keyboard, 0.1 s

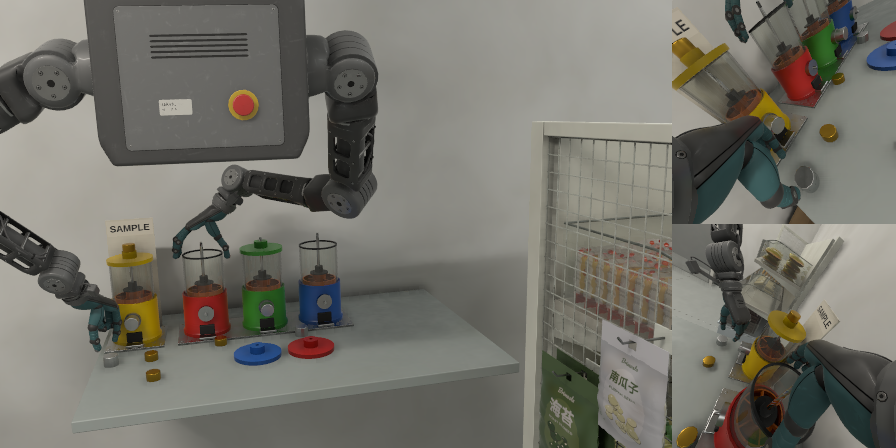R -364 362 1527, -3 100 -3, -100 -3 5, 96, tips 15 -20 118, 21 114 120, 4 115 121, -13 115 117. L -560 517 1340, 0 100 -1, -30 -1 -96, 29, tips 16 -16 124, 15 -77 126, 6 -43 74, -10 -40 66. Base. Camera 572, -1 19 98, 100 3 0

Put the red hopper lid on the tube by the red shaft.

R> r9 L> x1
